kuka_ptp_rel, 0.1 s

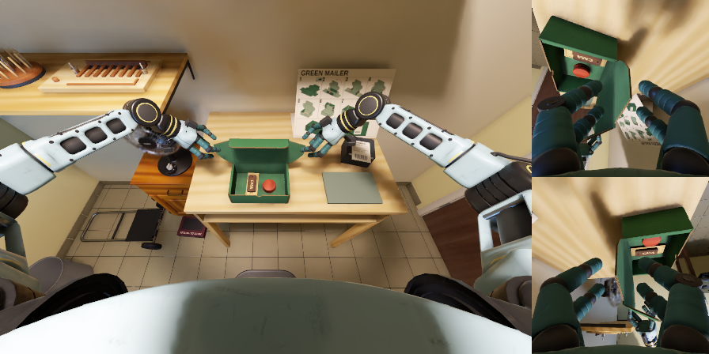R joints 65 50 -71 88 100 -63 -140, 547 -149 1054, 13 57 -81, -98 21 -1, 41, tips 18 -29 131, 19 29 131, -19 29 131, -19 -29 131. L joints 71 59 -82 93 104 -53 -134, 543 191 1053, 22 -55 -81, 93 36 1, 42, tips 19 29 131, 19 -29 131, -19 -29 131, -19 29 131. Torso joints 839. Base. Head 0 58. Camera 123 0 1524, 53 0 -85, 0 -100 0

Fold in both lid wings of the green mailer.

R: PTP_REL {A1 -0.65, A2 -1.14, A3 -0.50, A4 -0.76, A5 -0.74, A6 1.04, A7 0.05}
R: GRIP(32.7)
R: SET_thumb({thumb_x 0.0, thumb_y 1.1, thumb_z 0.0})
R: SET_index({index_x 0.0, index_y -1.3, index_z 0.0})
R: SET_middle({middle_x 0.0, middle_y -1.3, middle_z 0.0})
R: SET_ring({ring_x 0.0, ring_y 1.3, ring_z 0.0})
L: PTP_REL {A1 -0.32, A2 -1.33, A3 -0.82, A4 -1.04, A5 -0.34, A6 1.12, A7 0.01}
L: GRIP(32.9)
L: SET_thumb({thumb_x 0.0, thumb_y -1.3, thumb_z 0.0})
L: SET_index({index_x 0.0, index_y 1.3, index_z 0.0})
L: SET_middle({middle_x 0.0, middle_y 1.3, middle_z 0.0})
